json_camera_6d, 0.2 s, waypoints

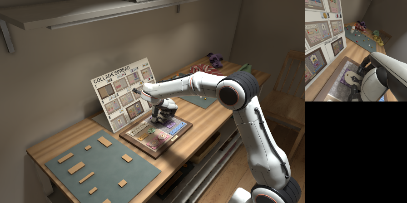R 42 99 1251, -9 79 61, 65 -41 63, 24, tips 24 36 155, 24 98 156, 9 64 89, -15 61 80, -31 59 72. Base. Camera 790, 3 -84 -54
{"arm": {"position": [0.042, 0.099, 1.251], "rotation": [-0.752, -0.457, 0.476, 0.653, -0.413, 0.635], "gripper": 0.024, "thumb": [0.024, 0.036, 0.155], "index": [0.024, 0.098, 0.156], "middle": [0.009, 0.064, 0.089], "ring": [-0.015, 0.061, 0.080], "little": [-0.031, 0.059, 0.072]}, "base": [0.000, 0.000, 0.000]}

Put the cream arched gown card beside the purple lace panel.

{"arm": {"position": [0.042, 0.099, 1.251], "rotation": [-0.752, -0.457, 0.476, 0.653, -0.413, 0.635], "gripper": 0.023, "thumb": [0.024, 0.035, 0.155], "index": [0.024, 0.099, 0.156], "middle": [0.009, 0.064, 0.089], "ring": [-0.015, 0.061, 0.080], "little": [-0.030, 0.059, 0.073]}, "base": [0.000, 0.000, 0.000]}
